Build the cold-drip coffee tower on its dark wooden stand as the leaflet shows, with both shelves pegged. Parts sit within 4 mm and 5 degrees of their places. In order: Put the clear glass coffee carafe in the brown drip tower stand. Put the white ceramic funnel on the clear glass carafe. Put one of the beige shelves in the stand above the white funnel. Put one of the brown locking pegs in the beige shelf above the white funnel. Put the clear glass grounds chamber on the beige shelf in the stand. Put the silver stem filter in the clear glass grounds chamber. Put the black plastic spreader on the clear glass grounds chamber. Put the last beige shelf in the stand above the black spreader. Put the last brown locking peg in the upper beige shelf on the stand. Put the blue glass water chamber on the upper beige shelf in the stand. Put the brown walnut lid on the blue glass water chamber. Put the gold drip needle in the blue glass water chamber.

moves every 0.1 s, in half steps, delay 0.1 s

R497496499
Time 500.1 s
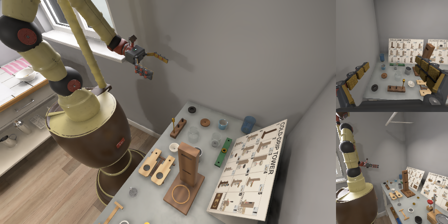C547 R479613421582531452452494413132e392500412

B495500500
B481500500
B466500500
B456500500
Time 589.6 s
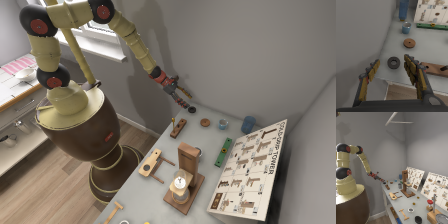C547 R513689441568568475466499406077e423548438

hold
R504514489501498497500
R510532484503498496500
R516546483
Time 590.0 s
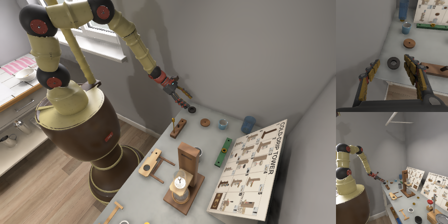C547 R513690440569568475466500406077e424549437

R521544489502500499488
R516536492
R509522495500500500500
R503506496
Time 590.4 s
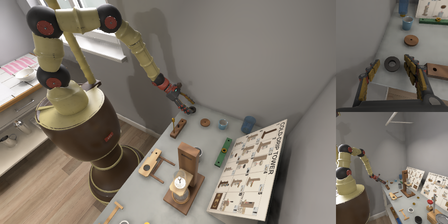C547 R517700438569568476466501406077e429558436

R496500497
hold
R498496501500500500478
hold
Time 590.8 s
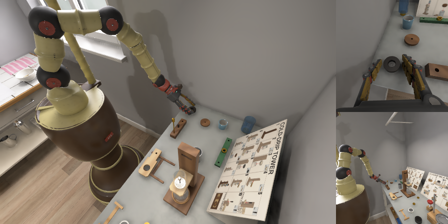C547 R518701437569568476466501406065e430559436

hold
hold
hold
hold
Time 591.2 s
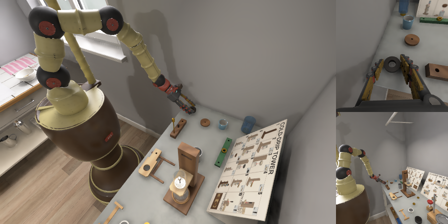C547 R518701438569568476466500406052e430559436

R497498499500500500491
hold
hold
hold
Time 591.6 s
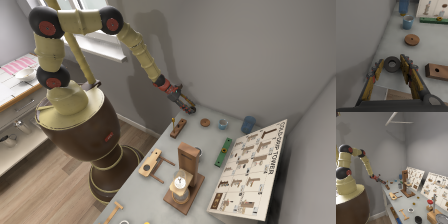C547 R518701438569568475466500406052e430559437

hold
hold
R496474497
R490448494501502502500
R475428481502506504500
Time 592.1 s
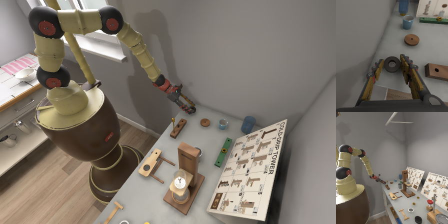C547 R518700437569568475466500406052e429558436

R456426466504512507500
R447420457505514509500
R443416453505516509500
R439416450505518509500
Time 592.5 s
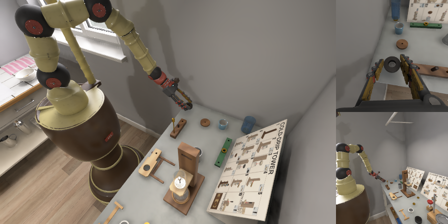C547 R510685432565571473461501408052e421542432

R437416451505518509500
R437416451504518512500
R437418451504518512500
R440420447505516509500
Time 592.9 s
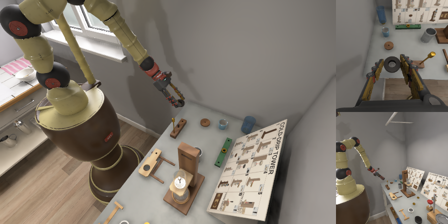C547 R497668422557576469450502413052e410523424

R443424444504514507500
R445426436502510508500
R450430431501508506500
R454436427
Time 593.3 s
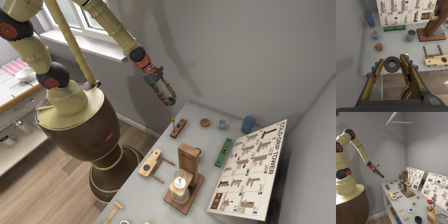C547 R485652411550580467443502418052e396509416

R459440422499502503500
R461444414499498503500
R466448410498496501500
R471452403496492497500
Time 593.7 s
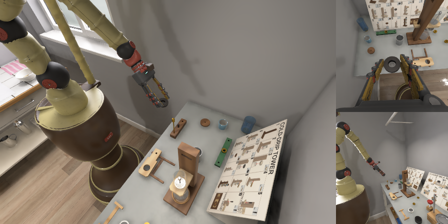C547 R477640395548582468442502418052e381500408

R474456399496490496500
R475458396496488496500
R476460395495488494500
R476460395495488494500
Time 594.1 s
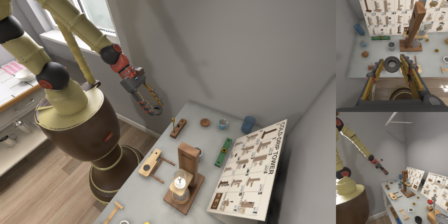C547 R471631374553580471449502414052e367497403

R475462396496486496500
R476460395496486496500
R475462394495486494500
R479464392495486494500
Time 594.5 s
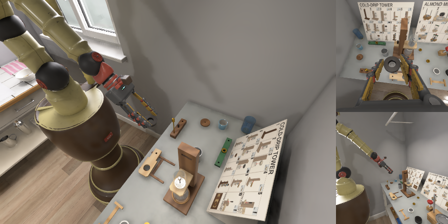C547 R467623352559577476459503409052e359497404

R482466393495486494500
R492476399496486496500
R503488409496486496500
R514500421496486496500
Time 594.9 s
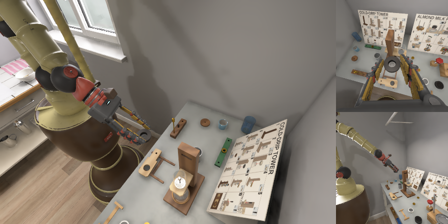C547 R464617330565574482471502404052e362500401

R523508435496488493500
R535518449496488493500
R547530460496488493500
R562544468499488494500
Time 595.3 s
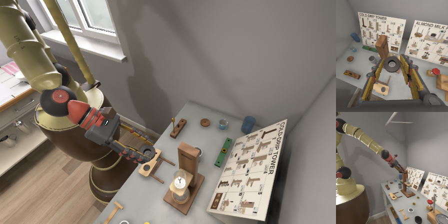C547 R469619315570571488481501402052e371505388

R572554475499488494500
R576560477499488494500
R571560482498488492500
R555554490499492494500
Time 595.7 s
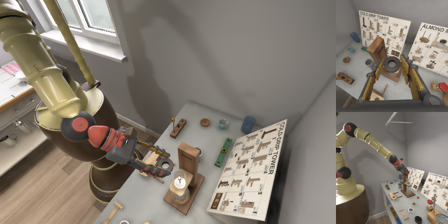C547 R484631308573568494491502400052e384514373

R534546496
R515524504
hold
R498496505
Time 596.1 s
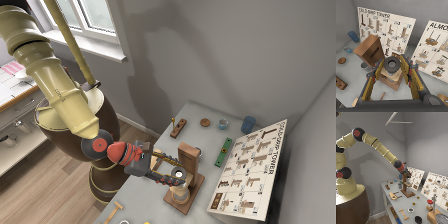C547 R493641306575566497495502400052e391522366

hold
hold
hold
R499496503
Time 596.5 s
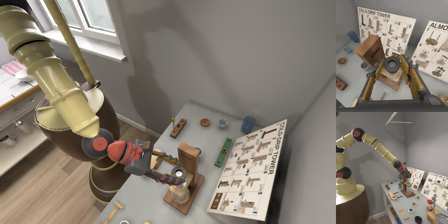C547 R493641307575566497494501400052e391522366

R500496504
hold
hold
hold
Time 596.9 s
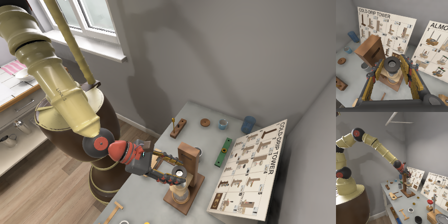C547 R493641307575566497494501400052e391522367

R498498501
R496502500
R496506500501500497500
R498506501
R500504500
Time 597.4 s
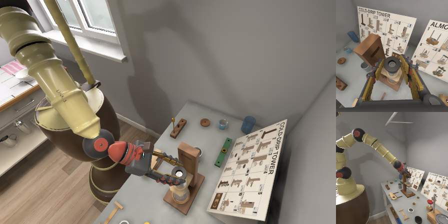C547 R493642307575566497494502400052e391523366

R498504501
R496506502
R496506502
R499506503
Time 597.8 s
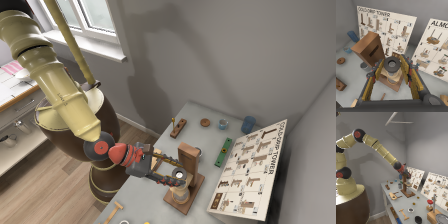C547 R493644307575566497494502400052e392524365

R499504503
R499504503
R498502501
R498502501
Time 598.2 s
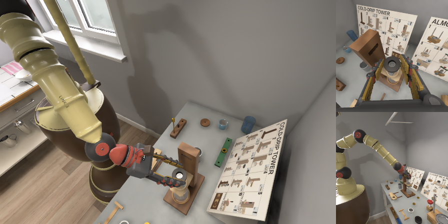C547 R493646307575566497494502400052e392525365

hold
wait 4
R497496504
hold
hold
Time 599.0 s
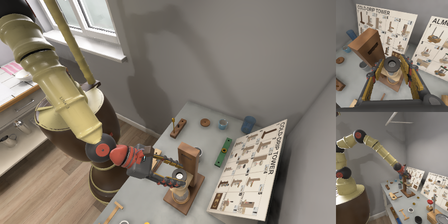C547 R493646307575566497494502400052e392526365

hold
R496496502500500500515
R496496502500500500513
hold
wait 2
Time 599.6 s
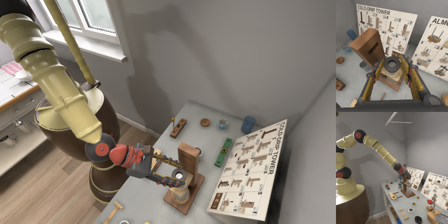C547 R493646307575566497494502400052e392526365

hold
hold
hold
R490486503
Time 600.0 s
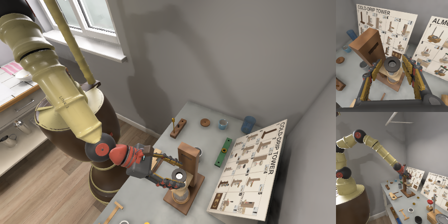C547 R493646307575566497494502400065e392526365

R478464505500498500500
R461460515500490500504
R448480531498478501500
R440506541499470503500
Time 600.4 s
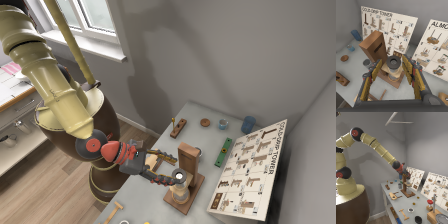C547 R487641309576566500499502400065e389522367

R438518547500464504500
R439524549500462504500
R438528549500460504500
R441532548499460503500
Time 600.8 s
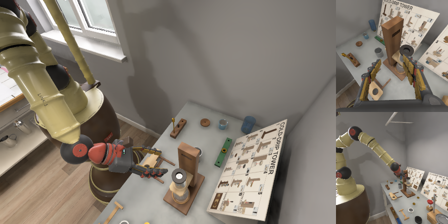C547 R474645319572567519524501403069e385521366

R444538544499460503500
R449544541499460503500
R455552536498462505500
R460560531498462505500
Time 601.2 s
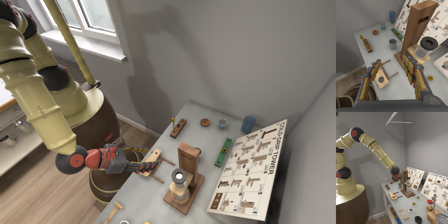C547 R463653328563568537551500414069e385524360

R465566529499460503500
R468570525499460503500
R471572523497462504500
R474572524496464502500
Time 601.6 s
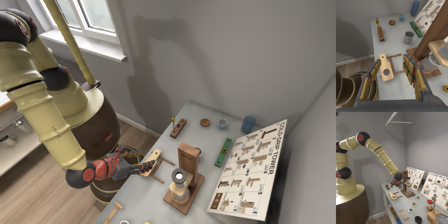C547 R456668333548570553573501432069e390533351

R479574524496468502500
R484572522497476504500
R494564519498486501500
R500544513
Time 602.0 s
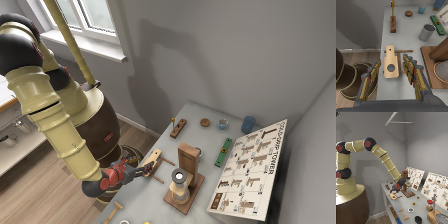C547 R452684338535571561586501449069e397544343

R502518508
R500500504498500501500
hold
hold
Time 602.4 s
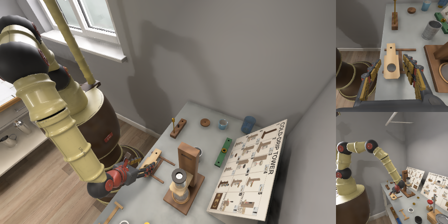C547 R453688339534572561587501450069e399549342

R501514511
R503530519502500499500
R504542521
R505542515
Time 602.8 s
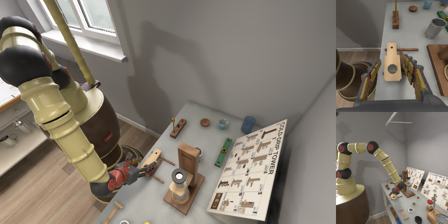C547 R453693341534571562587501450069e400551341

R504534512
R502522508
R500508504
Re499512503
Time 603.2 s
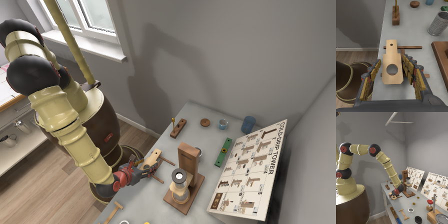C547 R454700343535571562587501450069e403557340

hold
R499498503500500500481
hold
hold
hold
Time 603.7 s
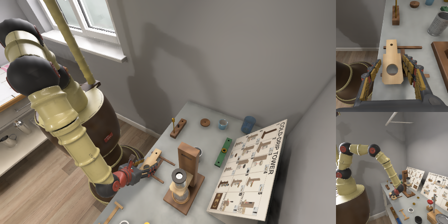C547 R454700343535571561587501450069e403557340

hold
hold
R497500504
hold
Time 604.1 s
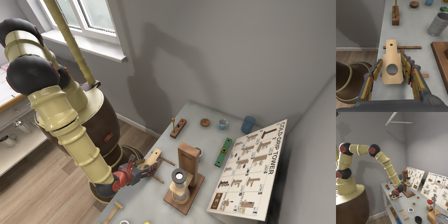C547 R454700343535571561587500450059e403557340

hold
hold
hold
hold
R496476502
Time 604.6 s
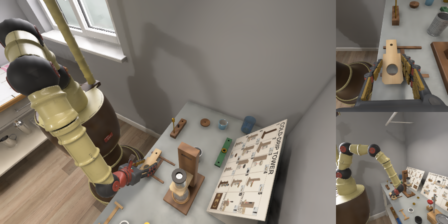C547 R454700343535571561587500450059e403557340

R497450499
R498424483
R496410470500500500500
R497402459500502500500
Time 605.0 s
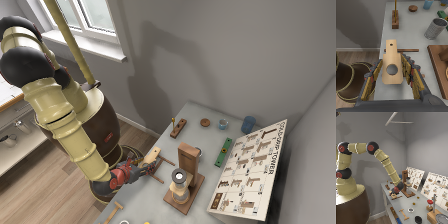C547 R454691342535571561586501450059e400551342

R496398457
R497396454502500499500
R498396452e479462511
R502402450502502499500
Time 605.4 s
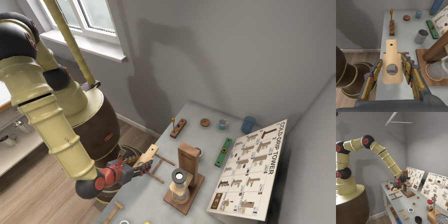C547 R453670332536571560586500448059e394538346

R508406449
R518414446
R528424444501500502500
R536436444501502502500
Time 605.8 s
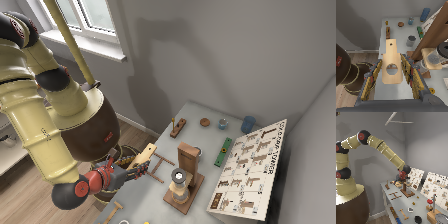C547 R455651321537571560585500448059e391531347

R545444442
R553454440499502498500
R560460436
R566464435499502498500
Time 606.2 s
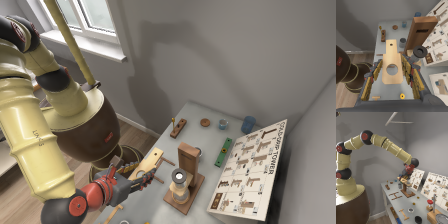C547 R464639307536571560585501447059e395533342

R570466434499504498500
R566472444
R559480461
R546492494
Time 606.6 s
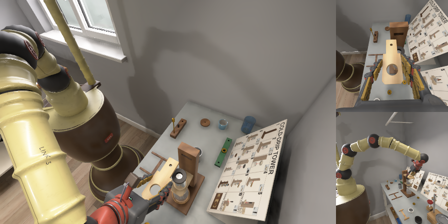C547 R479633293537571560584502446059e402540333

R533500521
R517502525
R504498512
hold
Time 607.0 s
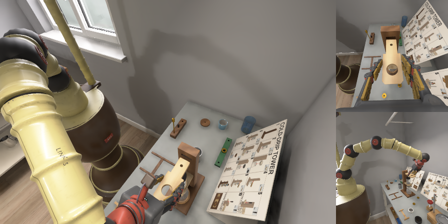C547 R487633294538571559584501446059e406542333

hold
R499498503
R502496508
R505496513
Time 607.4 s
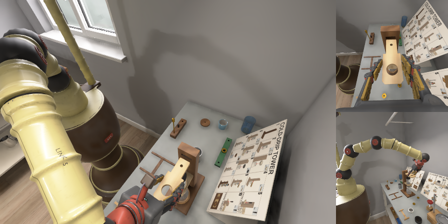C547 R486633293538571559584501446059e406543333

R505494515
R505496513
R504496512
R504496512502500499500
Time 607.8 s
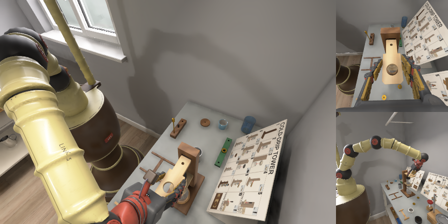C547 R488633295538571559584501446059e406542334

R505496513
R505496513
R506496512
R506496512
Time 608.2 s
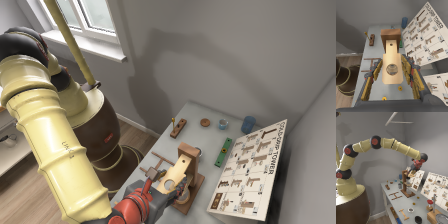C547 R489633297538571560584501446059e407541335

R506496512
R506496512
R504496512
R504496512
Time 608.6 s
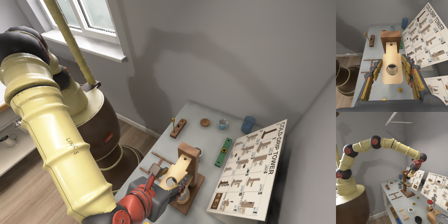C547 R490633299538571560584501446059e407541336

R506496512
R506496512
R506496512
R506496512
